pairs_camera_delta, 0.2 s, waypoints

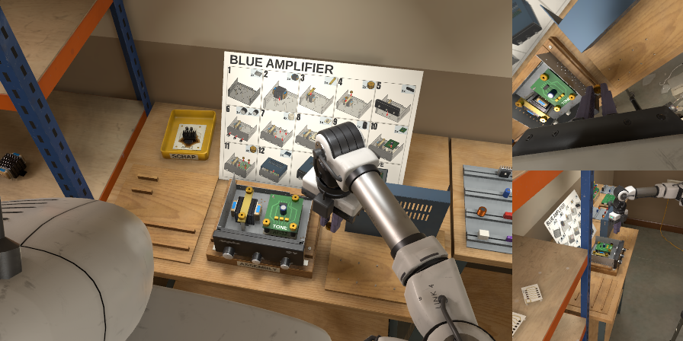R 144 100 994, 4 63 78, 77 47 -43, 13. Base. Camera 961, -4 -63 -77

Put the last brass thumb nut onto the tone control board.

position x=-47 y=-31 z=+26 rotation rx=-0.8 ry=-11.4 rz=-13.9 grip=-6 | base forward=+0 left=+0 turn_left=+0.0
